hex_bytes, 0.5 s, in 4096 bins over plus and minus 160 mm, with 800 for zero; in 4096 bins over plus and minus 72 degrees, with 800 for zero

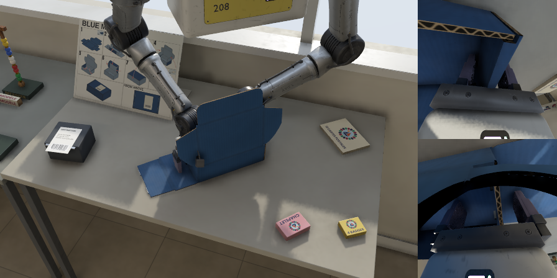R -69 981 931, -1 100 -1, -90 -1 -43, 94. L 136 973 1022, 15 99 7, 90 -16 40, 44. Base. Camera 1778, -1 69 73, 100 2 0

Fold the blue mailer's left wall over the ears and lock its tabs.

7FB80F61680C80081D0148177B573D82F8058011A5800800800
